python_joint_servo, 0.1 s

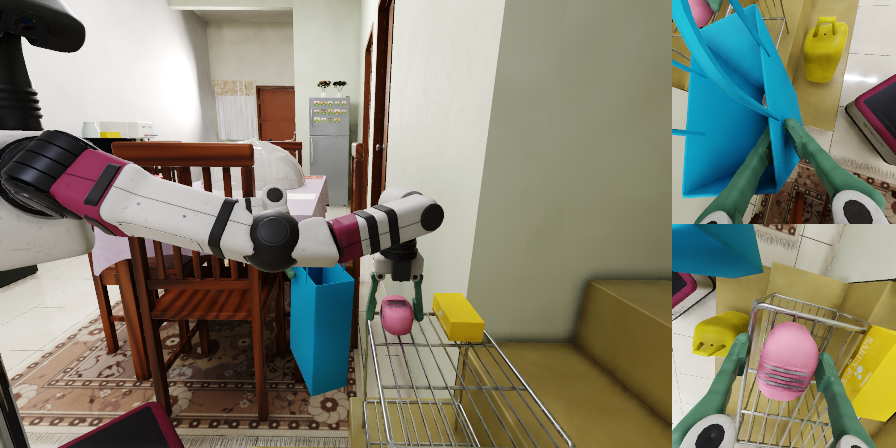R joints 47 52 42 -141 101 -67, 510 -461 342, 0 0 -100, 70 -72 0, 78. L joints 65 -13 32 -143 82 -84, 488 -173 338, -12 -57 -81, -95 31 -8, 2. Torso joints 520. Camera 51 -762 663, 68 69 -26, 71 -70 1
right.servo_j([0.825, 0.899, 0.734, -2.469, 1.769, -1.168])
right.gripper.move(0.078)
left.servo_j([1.127, -0.228, 0.554, -2.488, 1.433, -1.472])
left.gripper.move(0.002)
torso.move(0.520)

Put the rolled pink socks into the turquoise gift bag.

right.servo_j([0.827, 0.899, 0.731, -2.470, 1.769, -1.170])
right.gripper.move(0.043)
left.servo_j([1.115, -0.226, 0.573, -2.482, 1.436, -1.474])
left.gripper.move(0.000)
